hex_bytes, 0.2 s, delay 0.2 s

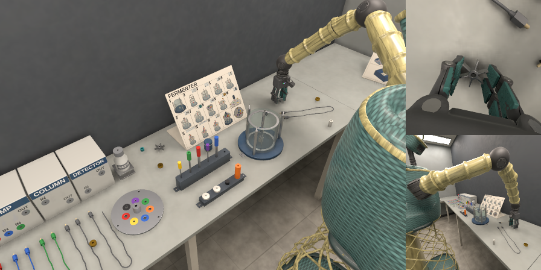R 412 1083 1476, 0 100 0, -90 0 -44, 47. Base. Camera 1112, -2 68 73, 100 3 0

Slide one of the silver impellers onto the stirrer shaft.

92594C6887FF80586CAB1800800800
